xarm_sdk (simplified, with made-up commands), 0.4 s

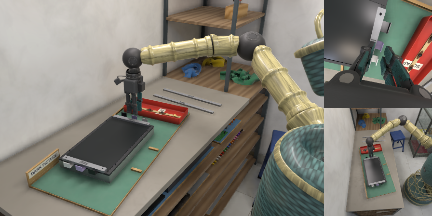R 847 -203 110, 0 0 -100, 21 -98 0, 26. Camera 29 712 741, 52 -72 -46, -80 -59 1
arm.set_servo_cartesian([846.8, -202.6, 110.2, -179.8, -0.1, 12.2])
arm.set_gripper_position(196)

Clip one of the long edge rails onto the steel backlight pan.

arm.set_servo_cartesian([840.0, -293.7, 110.6, -179.6, -0.2, 9.4])
arm.set_gripper_position(256)
